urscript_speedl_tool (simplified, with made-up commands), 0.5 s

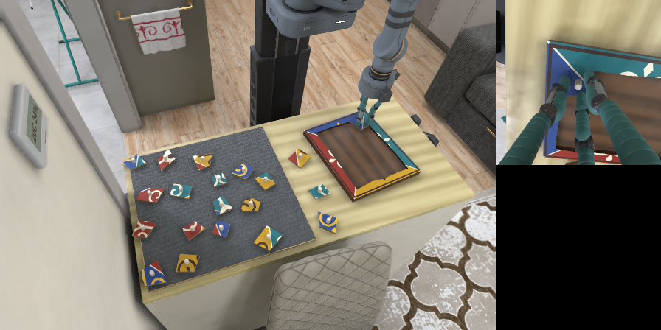R 407 881 851, 0 100 0, 97 0 -25, 26. Base. Camera 921, 0 81 59, 100 0 0

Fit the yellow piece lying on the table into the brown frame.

speedl(in_tool([-0.060, -0.056, -0.065, 0.00, -0.01, -0.17]), a=5)
rq_move(167)
set_base([0.000, 0.000, 0.000])
